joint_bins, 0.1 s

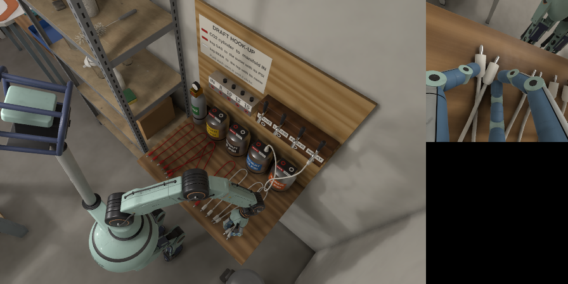R joints 42 50 80 -8 73 -117, 274 -365 23, -52 15 -84, 22 97 4, 21, tips 0 -35 146, 9 5 146, -9 5 146. Torso joints 228. Base. Camera 4 -505 1444, 36 33 -87, 68 -74 0

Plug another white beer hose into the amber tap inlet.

128 128 128 128 128 128 31 128 130 128 128 128 128 128 128 128 128 128 128 128
